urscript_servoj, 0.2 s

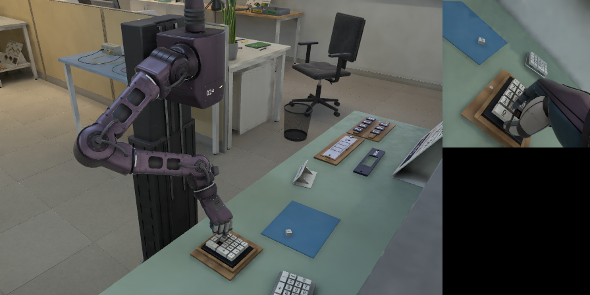R joints -9 70 -37 131 11 -62 75, 305 -261 812, -12 2 -99, 98 -15 -12, 14, tips 12 21 105, 13 58 106, 5 37 62, -9 34 55, -18 33 50. Torso joints 712. Base. Camera 735 -940 1502, -47 75 -47, 85 53 1
servoj([-0.1649, 1.2231, -0.6533, 2.2908, 0.1981, -1.0763, 1.3117])
rq_move(211)
set_thumb([0.012, 0.021, 0.105])
set_index([0.013, 0.058, 0.106])
set_middle([0.005, 0.037, 0.062])
set_ring([-0.009, 0.034, 0.055])
set_little([-0.018, 0.033, 0.050])
set_torso([0.712])
set_base([0.000, 0.000, 0.0000])

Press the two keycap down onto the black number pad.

servoj([-0.1660, 1.2100, -0.6578, 2.2730, 0.1889, -1.0664, 1.3067])
rq_move(210)
set_thumb([0.012, 0.020, 0.105])
set_index([0.012, 0.058, 0.106])
set_ring([-0.009, 0.033, 0.055])
set_little([-0.017, 0.033, 0.049])
